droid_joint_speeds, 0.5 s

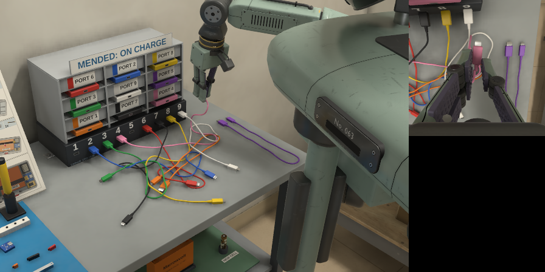R joints 45 109 -83 99 103 -85 36, 763 72 130, 18 5 -98, 32 -95 1, 12. Torso joints 617. Base. Camera -392 490 737, 80 -29 -52, -33 -94 2

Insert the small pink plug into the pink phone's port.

[-0.31, -0.07, -0.13, -0.18, -0.08, 0.08, -0.10, 1.00, 0.000, 0.000, 0.000, 0.000]
